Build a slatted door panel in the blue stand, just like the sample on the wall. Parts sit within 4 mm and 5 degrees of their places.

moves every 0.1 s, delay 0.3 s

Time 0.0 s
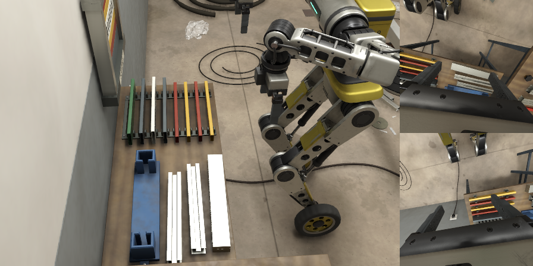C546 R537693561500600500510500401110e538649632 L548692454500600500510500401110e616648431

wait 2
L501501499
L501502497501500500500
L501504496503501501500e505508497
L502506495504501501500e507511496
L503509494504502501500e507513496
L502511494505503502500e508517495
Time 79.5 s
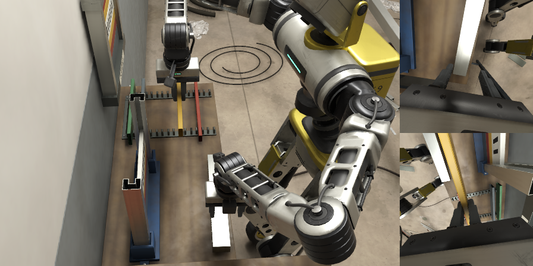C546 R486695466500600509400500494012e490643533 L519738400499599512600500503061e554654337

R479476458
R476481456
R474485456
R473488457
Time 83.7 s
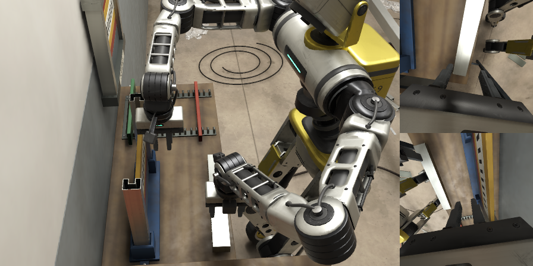C546 R485706433499600508400499494023e486647499 L520738400499599512600500503061e554654337

R510528548e501510545
R508528548e504512545
R508528548e508513544
R508527548e510510544 Le500500500
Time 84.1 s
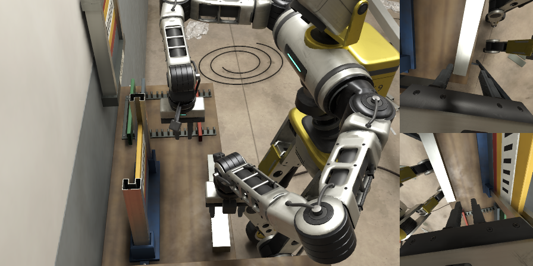C546 R492715450499600508400500494023e486650517 L519738400499599512600500503061e554654337

R508527548
R508526547
R508528548
R508527548
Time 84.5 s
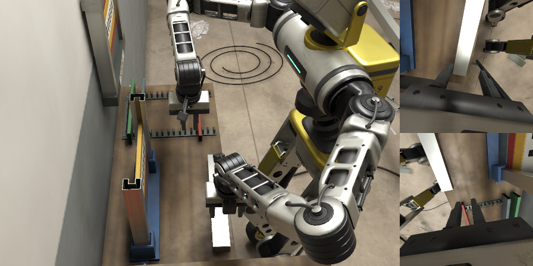C546 R496727471499600508400500494023e490656537 L519738400499599512600500503061e554654337

R508527548
R508527548
R507527548
R505526547
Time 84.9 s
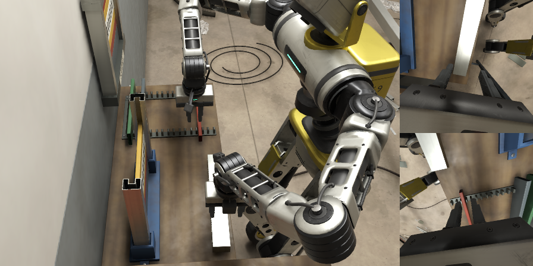C546 R499739492500600508400500494023e501660556 L519738400499599512600500503061e554654337

R501525545e531498526
R498523542
R498522534
R499522525
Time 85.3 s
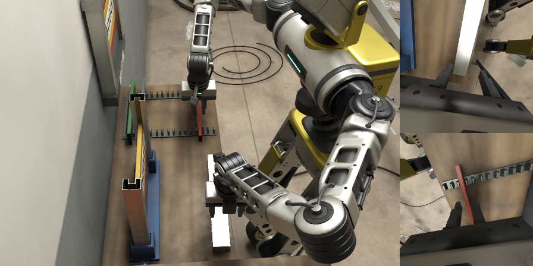C546 R501750512500600508400500494023e516661570 L520738400499599512600500503061e554654337

R499519514
R499515506
R500509502
hold
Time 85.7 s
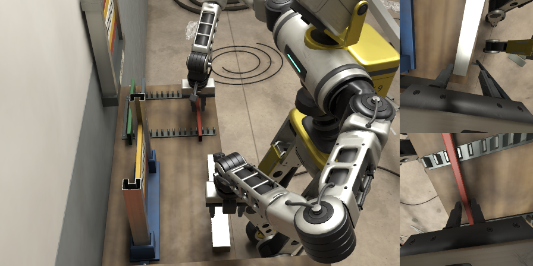C546 R501759524500600508400500494023e522662573 L519738400499599512600500503061e554654337

hold
hold
R500500500500500500477
hold
hold
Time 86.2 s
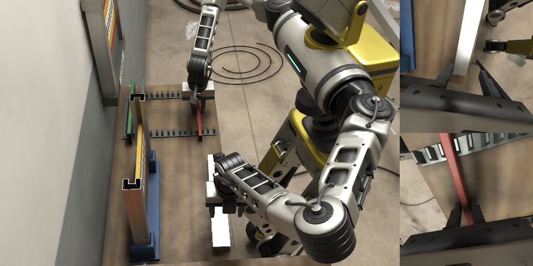C546 R501762524500600509400500494023e521663573 L519738400499599512600500503061e553654337

hold
R500493500
R500481500
R499468496
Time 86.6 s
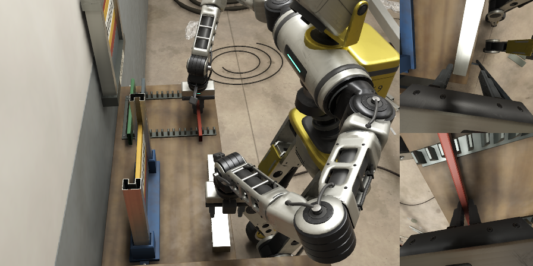C546 R501761524500600509400500494012e521663573 L519738400499599512600500503061e553654337

R497457490
R494454480
R491458469
R489462462e468491481
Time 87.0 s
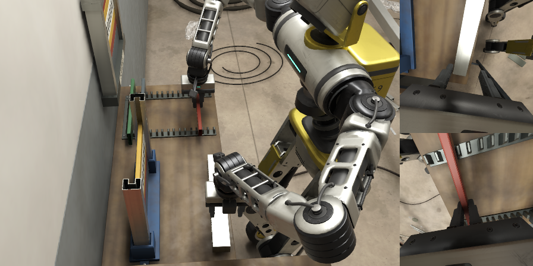C546 R500749522499600508400500494012e525659576 L519738400499599512600500503061e553654337

R489463459
R489464459
R489464458
R488464459
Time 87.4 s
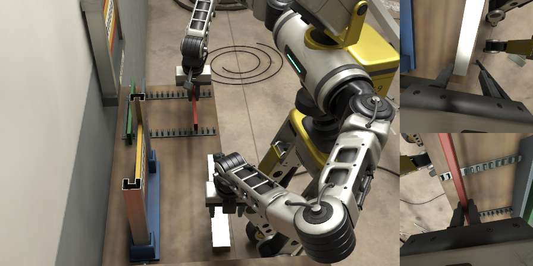C546 R496732507499600509400500494012e514656569 L519738400500599512600500503061e553654337

R488464459
R488464459
R489464459
R489464459e481479461
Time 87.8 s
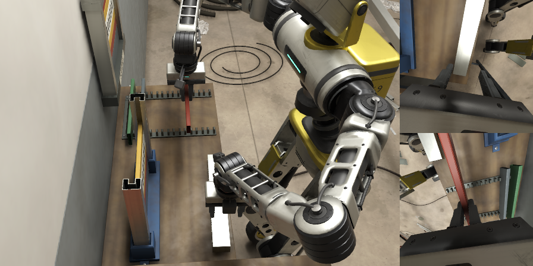C546 R491716489500600509400500494012e501650555 L519738400499599512600500503061e553654337

R489464459e484479459
R488465458e487481459
R488466458e490482459
R486467458e493483458
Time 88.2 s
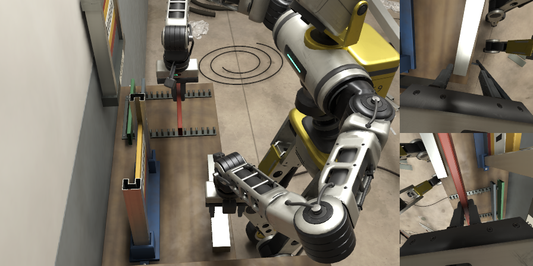C546 R486700472500600509400500494012e492641538 L519738400499599512600500503061e553653337

R483470457e495486455
R480474455e498488453
R477479454
R475484454
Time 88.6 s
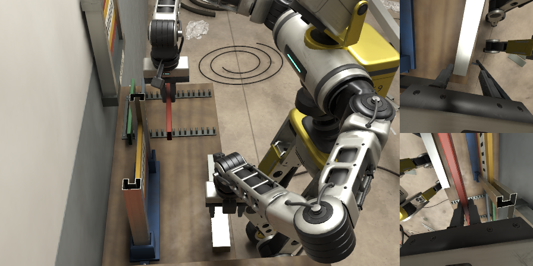C546 R479685450500600509400501494012e489634520 L519738400499599512600500503061e553654337

R473487455
R474493460
R478502467
R485512478
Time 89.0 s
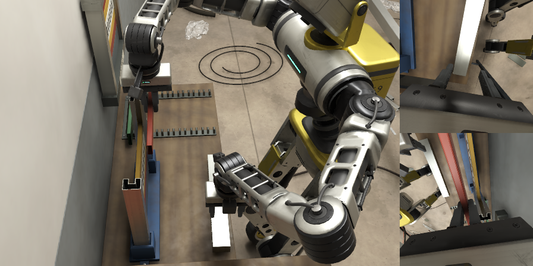C546 R469678433500600509400501494012e490632497 L519738400499599512600500503061e554654337

R492520490
R496522498
R498518501
R499515501
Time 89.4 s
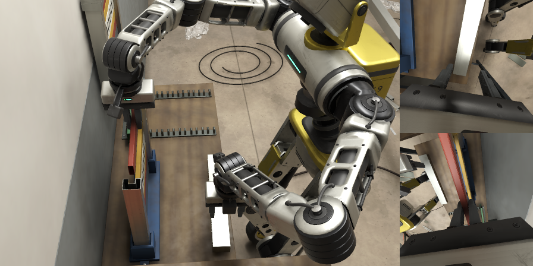C546 R463682423500600509400500494012e493635483 L519738400499599512600500503061e554654337

R500516500
R500513500
R500507500
hold
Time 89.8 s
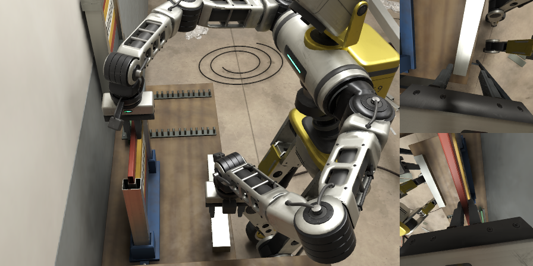C546 R463690423500600509400500494012e492639484 L519738400499599512600500503061e554654337

hold
hold
R500510500
R500522500
R500528501
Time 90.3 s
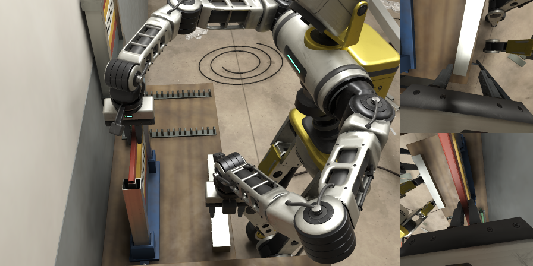C546 R463692423500600509400500494012e491640484 L519738400499599512600500503061e554654337

R500527501
R500523500
R500518499
R500513500
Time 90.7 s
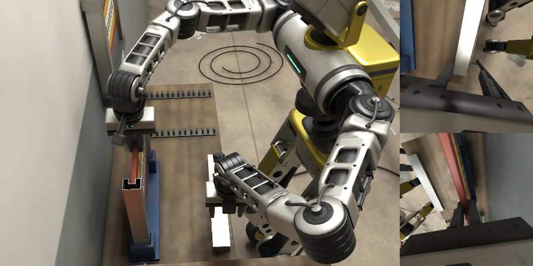C546 R463704423500600509400500494012e490645485 L519738400499599512600500503061e554654337

R500509500500500500511
hold
hold
hold
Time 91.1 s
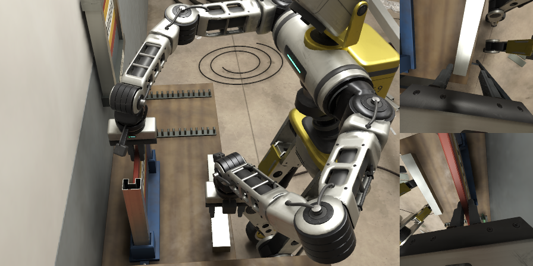C546 R463709423500600509400500494022e490648485 L519738400499599512600500503061e554654337

hold
hold
R500488500
R502476501
R513471505
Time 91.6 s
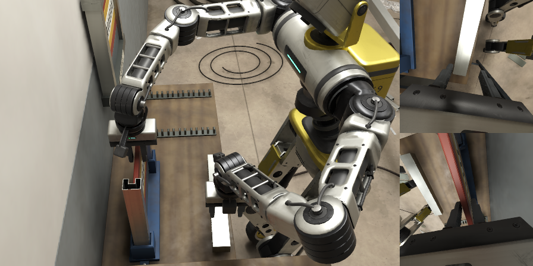C546 R463709423500600509400500494023e490649485 L519738400499599512600500503061e554654337

R527474510
R540484514
R547497518
R544508526
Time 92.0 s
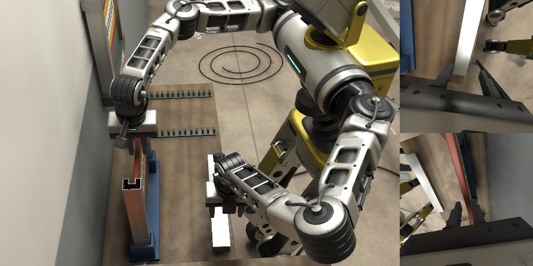C546 R468698425499600509400500494023e489642489 L519738400499599512600500503061e554654337

R536516534e495499535
R521524541
R507530544
R499533545
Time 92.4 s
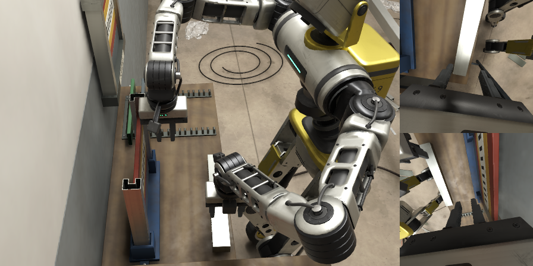C546 R486700436499600509400500494023e487640503 L519738400499599512600500503061e554654337

R498533545
R498533545
R497533545
R495532545
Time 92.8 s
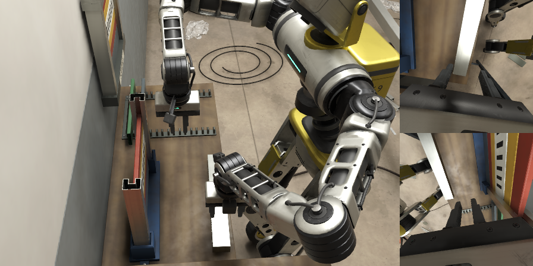C546 R488712452499600508400500494023e487646521 L519738400499599512600500503061e554654337

R493531545500500501500
R486529544500500502500e515508536
R477525542500500504500
R465519538500500507500
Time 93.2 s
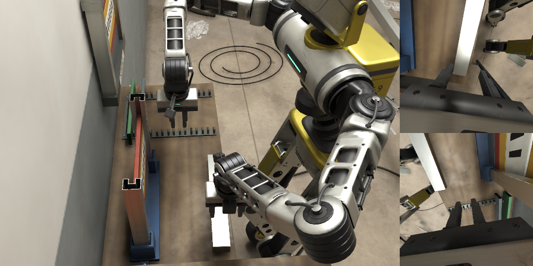C546 R486728474499600508400500494023e491653539 L519738400499599512600500503061e554654337

R458515535500500509500
R454512532500500510500
R453510530500500510500
R457511533500500507500
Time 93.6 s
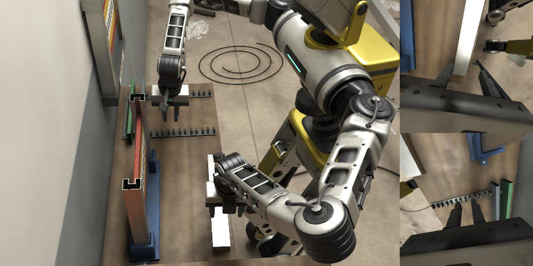C546 R472737491490599508401491494023e498655551 L519738400499599512600500503061e554654337

R465515537500500502500
R479519539500500495500
R491520537500500490500e502505502
R498521531501500488500e499505498
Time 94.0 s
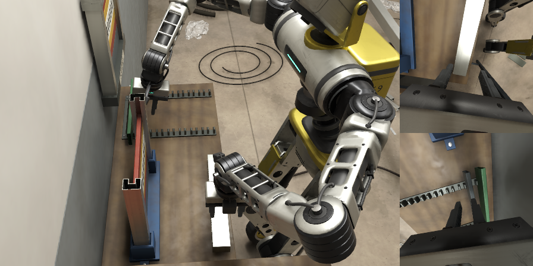C546 R454742506481598508402482494023e501657556 L519738400499599512600500503061e554654337

R500522522501500490500e497508495
R501519512500500494500e497509495
R501514506500500497500
R501508502
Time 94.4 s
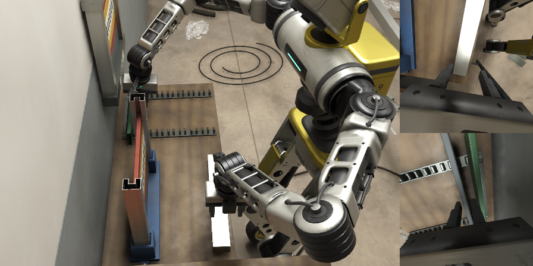C546 R452752520497600509400497494023e501661555 L520738400500599512600500503061e553654337

hold
hold
hold
R499499500500500500477
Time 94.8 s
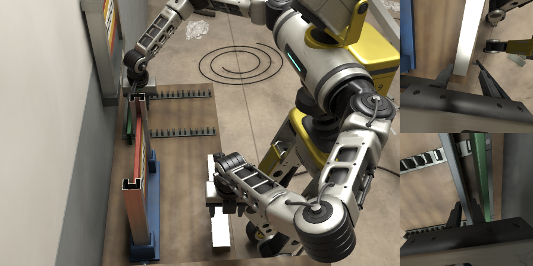C546 R452756521499600509400500494023e500662554 L519738400499599512600500503061e553653337

hold
R500500500
hold
R500498500
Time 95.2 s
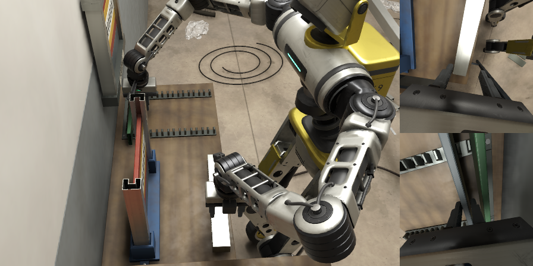C546 R452755521499600509400500494012e500662554 L519738400499599512600500503061e553653337

R500490499500500501500
R500481498500500503500
R500481497500500508500
R500484496499500513500
R503484493499500515500
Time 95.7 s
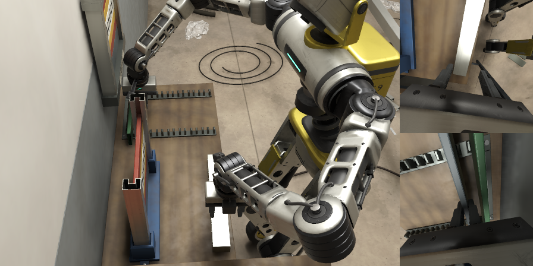C546 R452750521496600509400496494012e502660556 L519738400499599512600500503061e553653337

R508480490499500512500
R520474485499500503500
R531468480500500493500
R537465478501500488500
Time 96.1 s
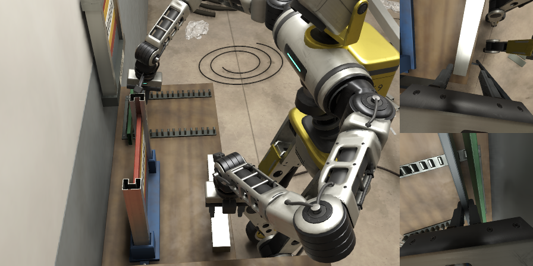C546 R455743517478597507403478494012e507657562 L519738400499599512600500503061e553653337

R537464477501500488500
R533463474501500489500e493485492
R527463470501500490500e488483487
R519463465e484484481
